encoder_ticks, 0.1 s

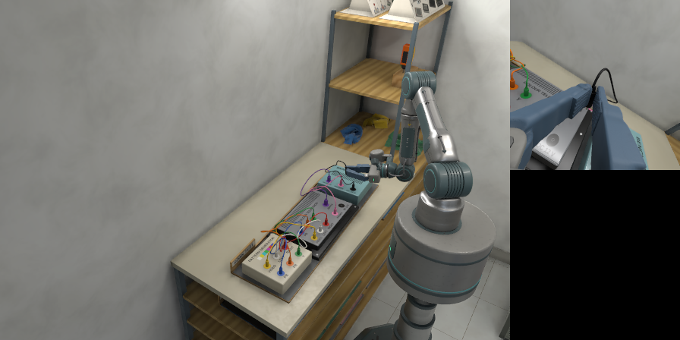R joints 68 54 138 119 84 -20, 391 -315 243, 97 -9 -20, -6 -99 16, 8. Torso joints 338. Base. Camera 282 1364 1325, 26 -79 -55, -95 -30 -2
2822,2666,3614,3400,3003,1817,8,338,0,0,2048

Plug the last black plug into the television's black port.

2795,2806,3594,3436,3134,1793,7,338,0,0,2048
